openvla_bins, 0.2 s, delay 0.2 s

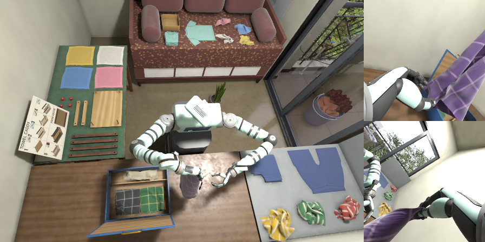R 91 284 1013, 43 64 63, 87 -11 -48, 0, tips 13 39 105, 20 44 106, 2 39 106. L 198 370 1275, -99 -4 14, 10 -92 37, 32, tips 13 -18 104, 18 -63 105, 3 -63 105. Base. Camera 1580, 9 -45 -89

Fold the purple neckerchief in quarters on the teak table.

128 128 128 128 128 128 0 128 128 128 128 128 128 128 128 128 120 129 128 133 127 124 109 128 128 128 128 128 128 128 128 128 128 128 128
